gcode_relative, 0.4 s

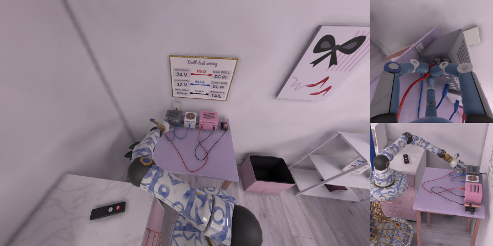R 683 336 43, 84 -7 -55, 21 -88 44, 6, tips 0 -14 132, 5 3 128, -12 6 132. Base. Head 4 46. Camera 20 156 743, 70 4 -72, 6 -100 0

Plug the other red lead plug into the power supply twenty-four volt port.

G91 G1 X-9.5 Y-1.2 Z-3.4 A-0.1 B-6.5 C0.0 S12.8
M100 (thumb) 0.0 -4.6 1.2
M100 (index) 3.3 2.2 -0.1
M100 (middle) -4.3 2.5 1.2
M100 (base) 0.2 0.0 0.0
